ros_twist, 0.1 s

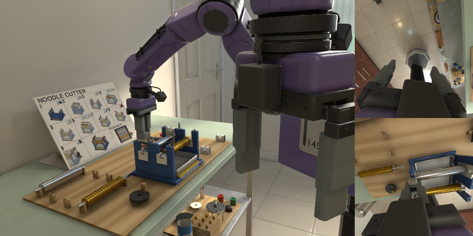R 359 -513 163, 1 -1 -100, -85 -53 0, 19. L 461 158 317, 0 0 -100, 0 -100 0, 94. Base. Camera 673 349 456, -44 -86 -26, -89 46 -4

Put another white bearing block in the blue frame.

right_twist: {linear: {x: -0.005, y: 0.001, z: -0.023}, angular: {x: 0.01, y: 0.04, z: 0.00}}
right_gripper: {position: 0.000}
left_twist: {linear: {x: 0.000, y: 0.000, z: 0.000}, angular: {x: 0.00, y: 0.00, z: 0.00}}
left_gripper: {position: 0.094}
cmd_vel: {linear: {x: 0.000, y: 0.000}, angular: {z: 0.00}}
